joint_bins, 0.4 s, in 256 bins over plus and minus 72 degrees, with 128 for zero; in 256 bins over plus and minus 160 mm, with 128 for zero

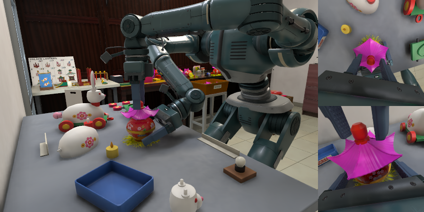R joints 91 -9 -126 88 -151 88 128, 538 45 22, 91 -15 -39, -16 -99 2, 110. L joints 100 13 -99 71 -78 87 -163, 534 43 116, 0 0 -100, -63 -78 0, 50. Torso joints 257. Base. Camera 798 576 262, -51 -82 -26, -85 53 -3

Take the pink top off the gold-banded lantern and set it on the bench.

128 128 128 128 128 128 128 150 128 128 128 128 128 128 128 21 128 128 128 128
